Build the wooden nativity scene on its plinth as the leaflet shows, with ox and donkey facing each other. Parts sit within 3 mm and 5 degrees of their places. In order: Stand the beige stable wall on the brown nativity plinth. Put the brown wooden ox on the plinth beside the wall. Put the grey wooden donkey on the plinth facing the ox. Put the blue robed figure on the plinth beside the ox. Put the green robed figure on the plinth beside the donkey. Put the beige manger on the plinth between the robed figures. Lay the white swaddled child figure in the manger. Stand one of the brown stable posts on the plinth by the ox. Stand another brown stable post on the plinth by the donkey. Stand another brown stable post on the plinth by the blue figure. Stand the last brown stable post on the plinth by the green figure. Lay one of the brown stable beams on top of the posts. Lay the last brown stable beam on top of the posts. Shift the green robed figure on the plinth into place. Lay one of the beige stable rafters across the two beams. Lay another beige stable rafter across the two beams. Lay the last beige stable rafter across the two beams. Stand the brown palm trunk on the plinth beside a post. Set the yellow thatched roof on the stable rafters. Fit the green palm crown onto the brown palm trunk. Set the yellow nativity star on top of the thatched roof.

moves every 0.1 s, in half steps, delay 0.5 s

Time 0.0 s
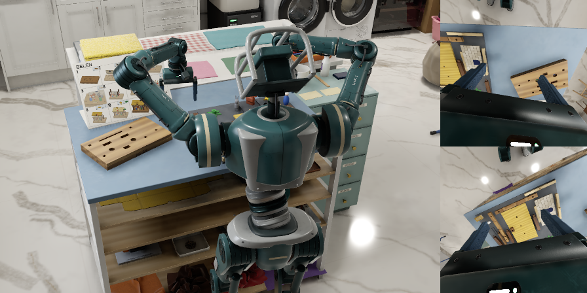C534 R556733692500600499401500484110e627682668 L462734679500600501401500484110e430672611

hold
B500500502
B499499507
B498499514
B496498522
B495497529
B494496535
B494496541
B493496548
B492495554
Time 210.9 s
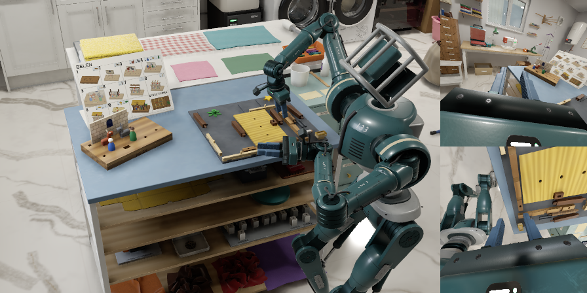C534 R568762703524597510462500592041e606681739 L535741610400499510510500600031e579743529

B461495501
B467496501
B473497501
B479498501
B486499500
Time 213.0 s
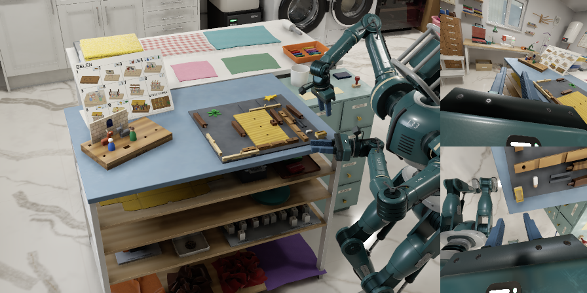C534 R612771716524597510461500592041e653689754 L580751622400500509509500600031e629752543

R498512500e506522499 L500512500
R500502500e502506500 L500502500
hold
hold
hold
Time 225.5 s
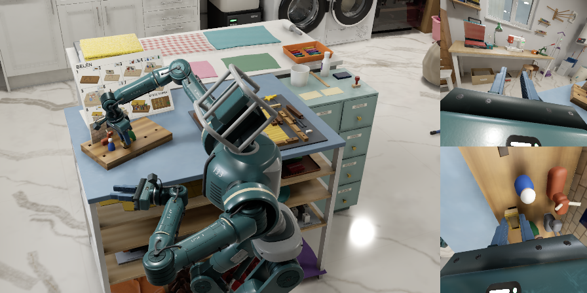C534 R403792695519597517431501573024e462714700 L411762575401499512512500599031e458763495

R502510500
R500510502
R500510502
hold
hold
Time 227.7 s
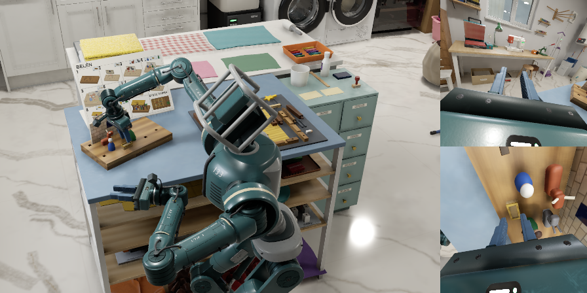C534 R405786694518597516433500574028e465711701 L411762575401499512512500599031e458763495

R579504461491526516500
R561502471493520512500
R541502482496512507500
R519502494499506502500
hold
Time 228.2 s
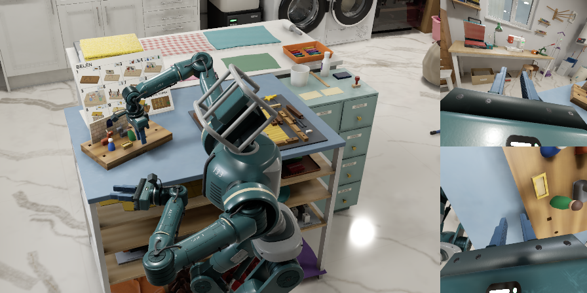C534 R425785684507600504450500587028e488712713 L411762575401499512512500599031e458763495

R500500500
hold
B499500500
B496500500
B491499500
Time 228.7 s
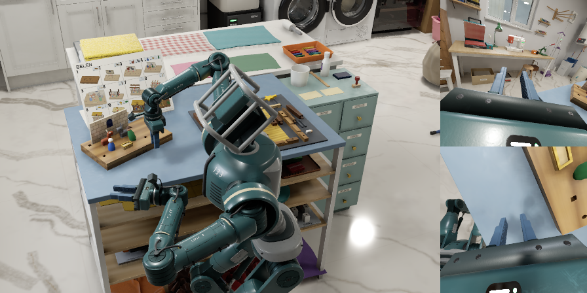C534 R435786680500600500460500592028e498714716 L411762575401499512512500599031e458763495

B485498500
B478497499
B471497499
B466497499
B460496500
B455495500
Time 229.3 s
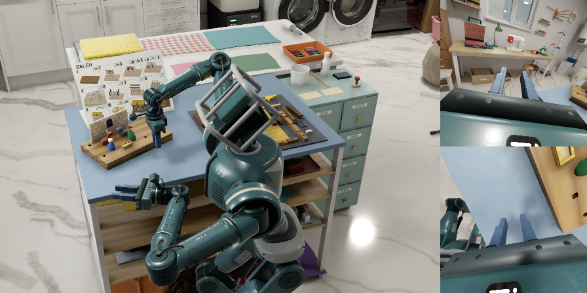C534 R437786680501600500460500591028e500714717 L414762576401500512512500599031e459763495

B450495499
B446494498
B442494499
B438494499
B435493499
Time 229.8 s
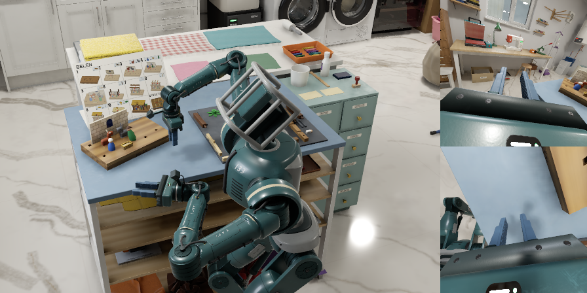C534 R455786685501600500460500592028e516714721 L431762581401500512512500599031e475763499

B433493499
B431493499
B430493498
B429492498
B428492499
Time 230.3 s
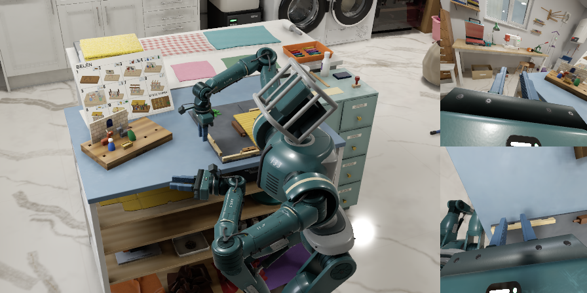C534 R487786693501600500460500592028e547714729 L462762589401499512512500599031e505763507

B428492499
B430493499
B432493499
B434493499
B436493498
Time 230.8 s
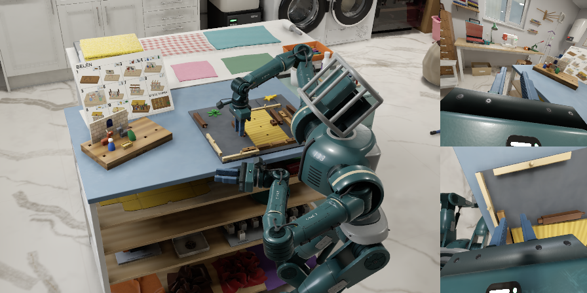C534 R525786703500600500461500592028e585714738 L500762599401499513513500599031e541763517

B439494498
B443494499
B447494500
B452495499
B457496499
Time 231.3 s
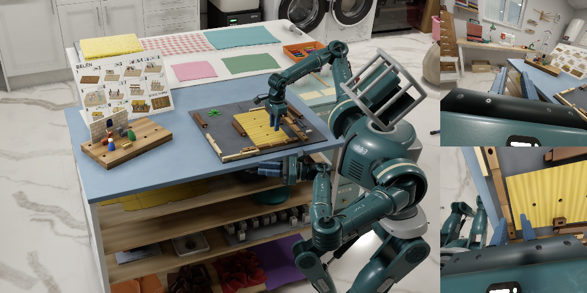C534 R562786713500600500461500592028e622714748 L537762609401499513513500599031e578763527

B463496499
B468496500
B474497500
B480498500
B487499499
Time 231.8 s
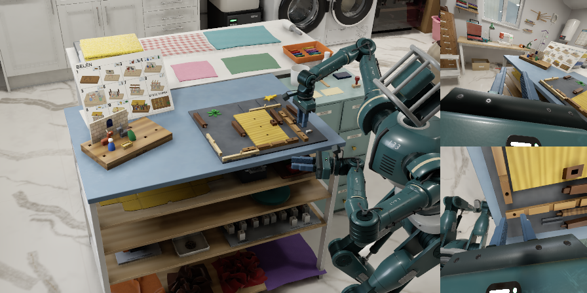C534 R594786721500600500461500592028e658714756 L568761617401499514514500599031e612763536

B493500499
hold
hold
hold
hold
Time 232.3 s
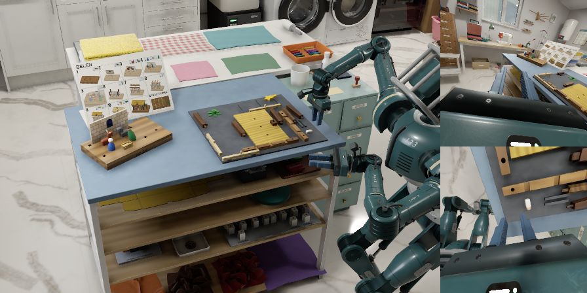C534 R607786724500600500462500592028e671714759 L581761620401499514514500599031e625763539

hold
R497504505
R493508512500498500500
R484514520
R479518525500498500500
R478520530500496500500
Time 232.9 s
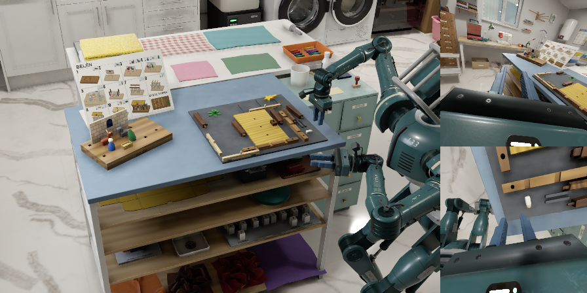C534 R607786724500600500462500592028e671714759 L581762621401499514514500599031e625763539

R480520529
R485516522500498502500
R489510513
hold
R499500502
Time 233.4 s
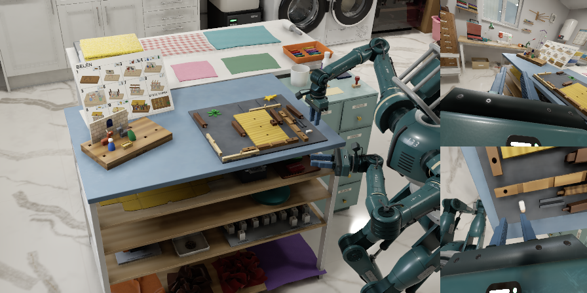C534 R603790730500600500459500591028e669717761 L581762620401500514514500599031e625763539

hold
hold
hold
hold
hold
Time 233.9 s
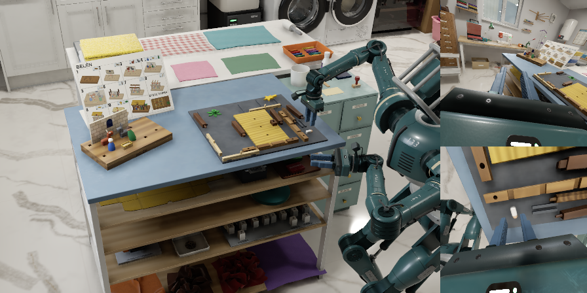C534 R600792733500600500459500591028e668719762 L581762620401499514514500599031e625763539

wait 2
R500510500500498498500
R500520500498496499500
R500532500498496499500
R501540498
R501538498
R500528500
R500520500
R500512500
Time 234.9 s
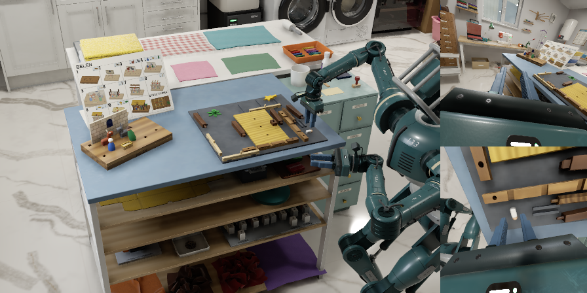C534 R600795733500600499457501590028e667720762 L581762621401500514514500599031e625763539

hold
hold
hold
R500500500500498500472
hold
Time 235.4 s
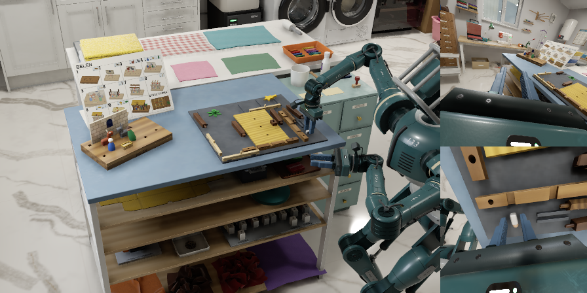C534 R600803733501600499457501590028e665723763 L581762621401499514514500599031e625763539

R500500500500500500500
hold
hold
hold
hold
hold
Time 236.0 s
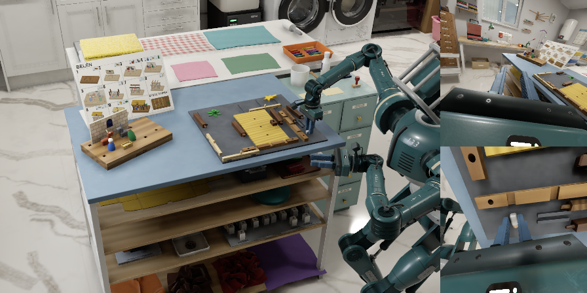C534 R600803733501600499456501590014e665723763 L581762621401499514514500599031e625763539

R500490500
R500480500
R498464500
R494452501
R481452505500496500500
R460458511500492500500
R433470520500488500500
R413480524500484500500
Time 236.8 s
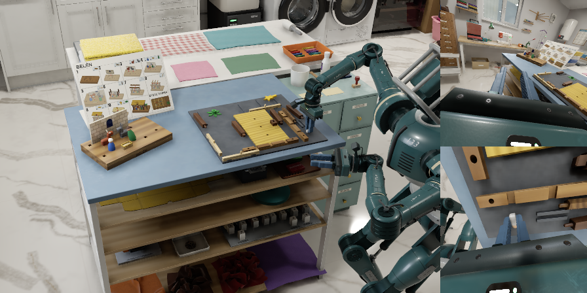C534 R600800733501600499456501590013e666722763 L581762621401499514514500599031e625763539

R402484527500480500500
R398484528500480502500
R402486527500480502500
R409488523500482502500
R430492518501486504500
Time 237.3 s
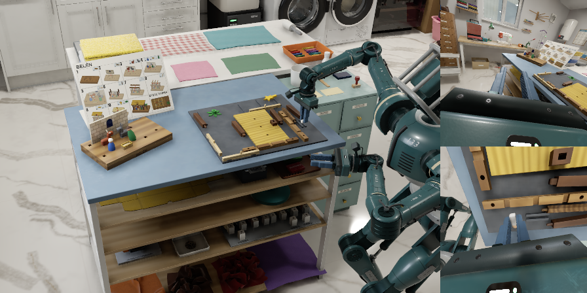C534 R589789736501600499450501586013e656720760 L581762621401499514514500599031e625763539

R454494513501492504500
R477496507500496502500
hold
hold
hold
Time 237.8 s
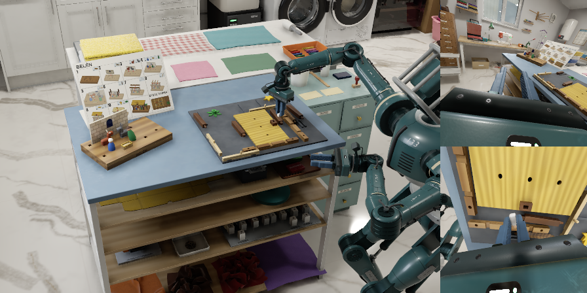C534 R563785743501600499435501576013e636718749 L581762620401500514514500599031e625763539

B501500500
B504500500
B509501500
B516502501
B523503501
B530503501
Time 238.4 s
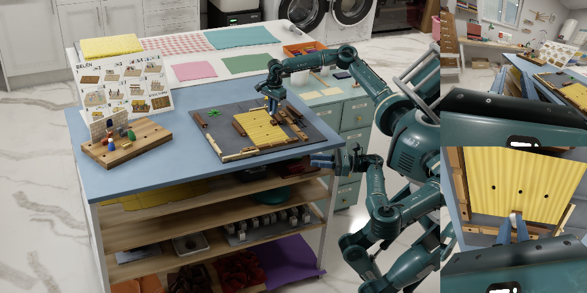C534 R559785744500600499433500574013e633719747 L581762621401499514514500599031e625763539

B536503501
R498500500 B542504501
B547505501
B552505501
B556506501
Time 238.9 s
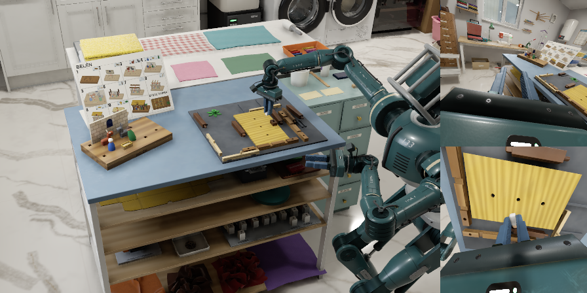C534 R553785743500600499433500574013e627719746 L575761619401499514514500599031e619763537

B560506502
B563506502
B566507502
B569507502
B570507502
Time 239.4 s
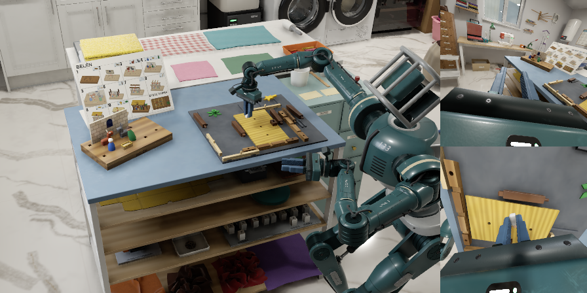C534 R526785736500600499433500574013e597719738 L548762612401499513513500599031e590763530

B571507502
B571507502
B571507502
B570507502
B569507502
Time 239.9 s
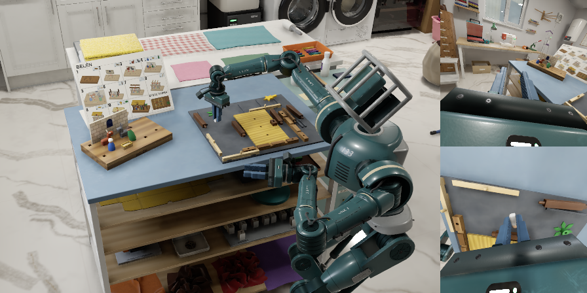C534 R489785726500600500432500574013e560719729 L513762603401499512512500599031e555763521

B566507501
B563507501
B560506502
B556505502
B551505501
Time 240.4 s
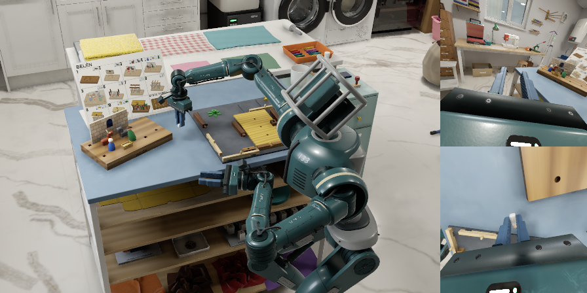C534 R454785717500600499432500573013e529719721 L479762593401500512512500599031e525763513

B546505501
B541504501
B535504501
B529503501
B523502501
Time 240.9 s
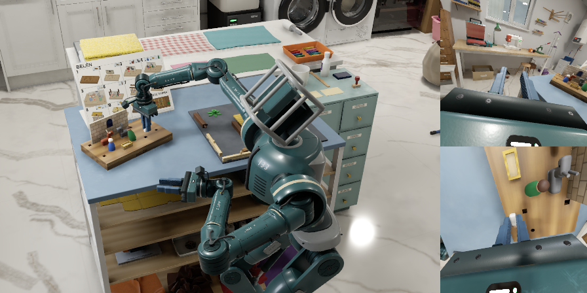C534 R417785707500600500431501573013e489719711 L442762583401500511511500599031e487763502

B516501501
B509501500
hold
hold
hold
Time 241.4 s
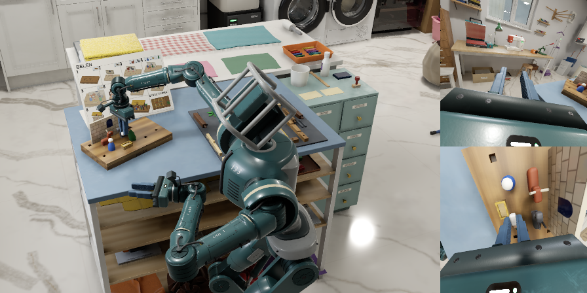C534 R399785701500600500431501572013e473719706 L424762578401500511511500599031e472763498

hold
hold
R509502494
R519506485
R528510479
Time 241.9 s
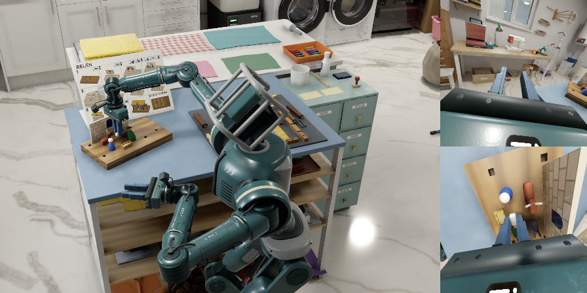C534 R395785700500600499431500572013e469719705 L420762577401499511511500599031e467763497

R532514478500502500500
R525518482
R516520488
R507516494
R502510500
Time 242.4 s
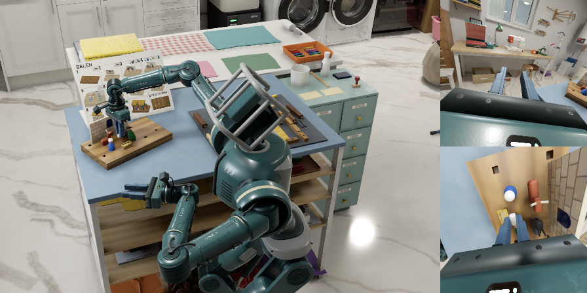C534 R397786698500600499431500572013e470718706 L420762577401499511511500599031e467763497

hold
R500502500
hold
hold
R500500500
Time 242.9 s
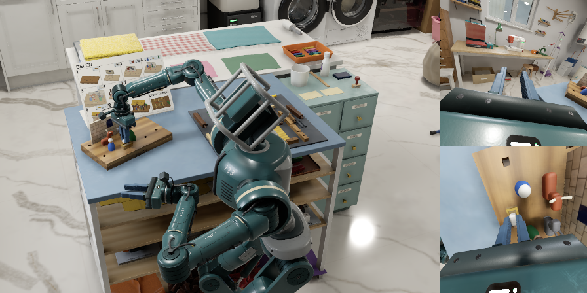C534 R402790695500600499432500573013e474718709 L420762577401499511511500599031e467763497

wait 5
R500502500
hold
R500502500502500500500
R500504500
R500504498
R500504500
hold
hold
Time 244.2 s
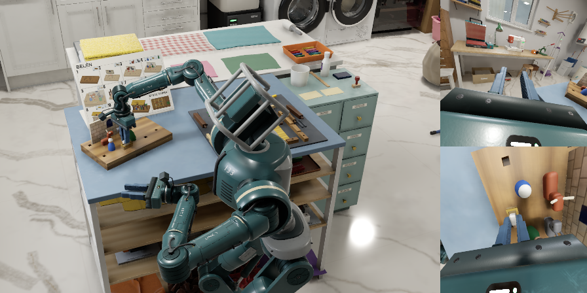C534 R402791695500600500432500573013e474718709 L420762577401499511511500599031e467763497

hold
hold
hold
R500500500498500499500
R500502500
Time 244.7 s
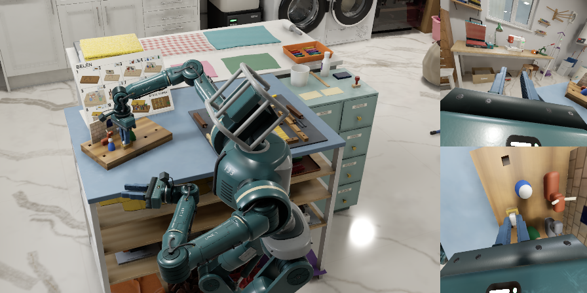C534 R402792695500600500432500573013e474718709 L420762577401499511511500599031e467763497

R500506500
R500508500
R500508500
R500506500
R500504500
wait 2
R500502500500500500510
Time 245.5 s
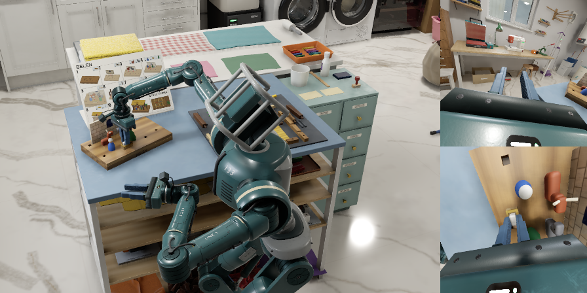C534 R402793695501600499432501573013e473719709 L420762577401499511511500599031e467763497

R500502500500500500509
hold
hold
hold
hold
R500492500
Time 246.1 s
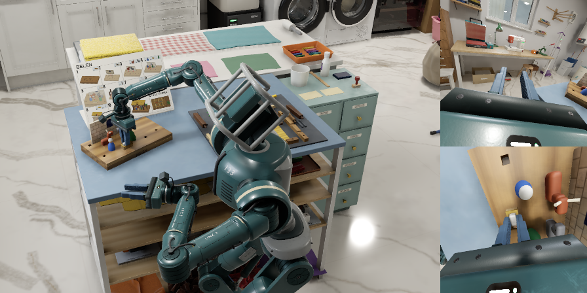C534 R402794695501600499432501573023e473719709 L420762577401499511511500599031e467763497

R502484500500500500512
R507472496
R517468494
R536474488500504502500
R551486482499510502500
R549496482496524507500
R538506487493538512500
